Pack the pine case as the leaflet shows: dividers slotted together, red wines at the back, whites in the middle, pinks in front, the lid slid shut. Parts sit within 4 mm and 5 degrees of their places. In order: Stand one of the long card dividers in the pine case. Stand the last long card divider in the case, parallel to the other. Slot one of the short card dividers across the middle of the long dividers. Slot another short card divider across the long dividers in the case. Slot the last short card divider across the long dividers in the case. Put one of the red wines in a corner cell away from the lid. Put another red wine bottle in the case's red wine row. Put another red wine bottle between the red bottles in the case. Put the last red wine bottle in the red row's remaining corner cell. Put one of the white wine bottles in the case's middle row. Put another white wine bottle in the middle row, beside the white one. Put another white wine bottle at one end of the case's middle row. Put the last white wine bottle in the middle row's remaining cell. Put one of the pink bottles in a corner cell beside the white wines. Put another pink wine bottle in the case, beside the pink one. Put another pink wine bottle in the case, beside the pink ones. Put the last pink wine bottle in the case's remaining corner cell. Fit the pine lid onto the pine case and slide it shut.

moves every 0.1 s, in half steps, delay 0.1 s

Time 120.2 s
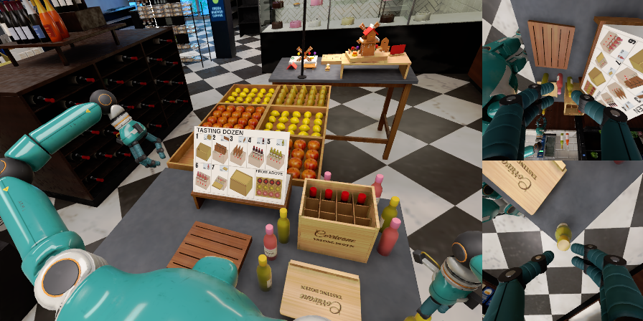C538 R595670310500600499589501546026t500478646i512521646m488521647e585591240 L419620415547587484531500595026t500522646i512479647m488479647e350585363

hold
hold
hold
R501500502
hold
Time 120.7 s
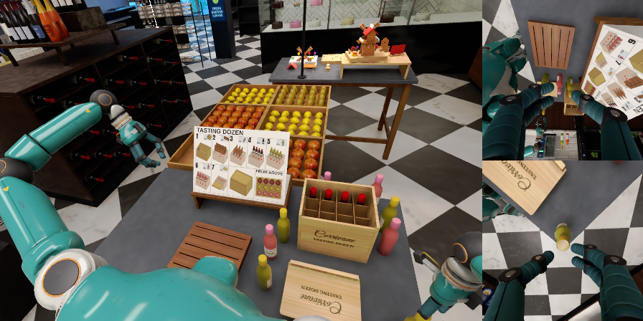C538 R595670310500600500589500546026t500478646i512521646m488521647e585591240 L419620415547587484531500595026t500522646i512479647m488479647e350585363

R501500502
hold
hold
hold
R498522501t500495500i500505501m500504500
